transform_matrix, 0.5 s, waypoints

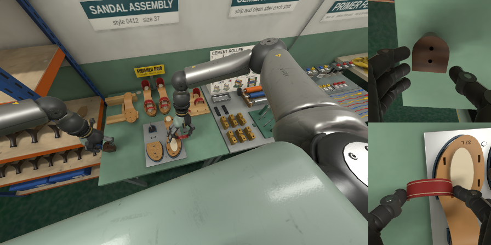R 403 -112 98, -30 8 -95, 10 99 6, 56, tips 0 -38 145, 23 78 145, 0 36 147, -23 78 145. L 486 298 89, 0 1 -100, -11 -99 -1, 50, tips 0 35 145, 23 -33 147, 0 -33 147, -23 -32 146. Base. Head -19 58. Camera 121 -22 708, 50 -17 -85, -33 -94 0
right matrix: -0.950 0.098 -0.296 0.403 0.076 0.994 0.084 -0.112 0.302 0.057 -0.952 0.098; gripper: 0.056; thumb: 0.000 -0.038 0.145; index: 0.023 0.078 0.145; middle: 0.000 0.036 0.147; ring: -0.023 0.078 0.145
left matrix: 0.994 -0.106 0.001 0.486 -0.106 -0.994 0.007 0.298 0.000 -0.007 -1.000 0.089; gripper: 0.050; thumb: 0.000 0.035 0.145; index: 0.023 -0.033 0.147; middle: 0.000 -0.033 0.147; ring: -0.023 -0.032 0.146
base: 0.000 0.000 0.000
head: -0.334 1.013

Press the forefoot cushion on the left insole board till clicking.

right matrix: -0.726 0.126 -0.676 0.380 0.043 0.989 0.139 -0.047 0.686 0.072 -0.724 0.090; gripper: 0.041; thumb: 0.000 -0.030 0.144; middle: 0.000 0.023 0.145
left matrix: 0.994 -0.106 0.001 0.486 -0.106 -0.994 0.007 0.298 0.001 -0.007 -1.000 0.089; gripper: 0.051; ring: -0.023 -0.033 0.146
